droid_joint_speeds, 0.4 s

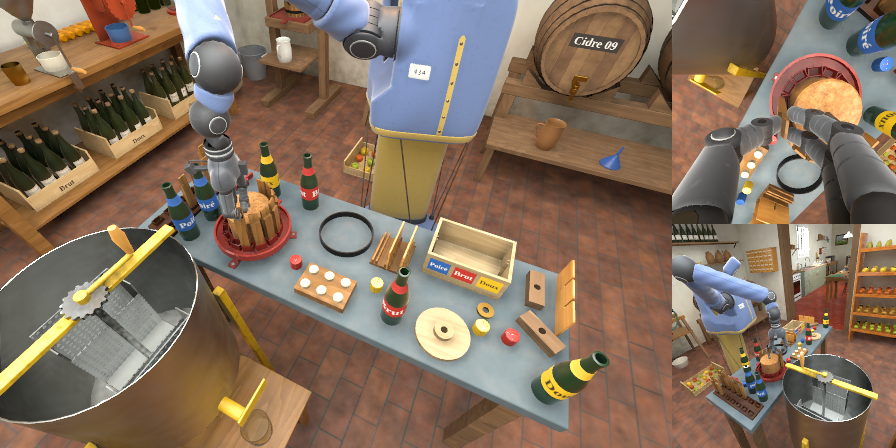R joints -33 133 20 112 -57 23 -53, 680 -490 211, 1 -2 -100, -98 -21 0, 3, tips 0 -13 177, 15 13 178, -15 12 178. Torso joints 609. Base. Camera 1216 -144 824, -65 -10 -75, -17 99 1

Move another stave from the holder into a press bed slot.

[-0.01, -0.02, -0.02, 0.02, 0.01, -0.01, 0.00, 1.00, 0.000, 0.000, 0.000, 0.000, 0.000, 0.000, 0.000, 0.000, 0.000, 0.000, 0.000, 0.000, 0.000]
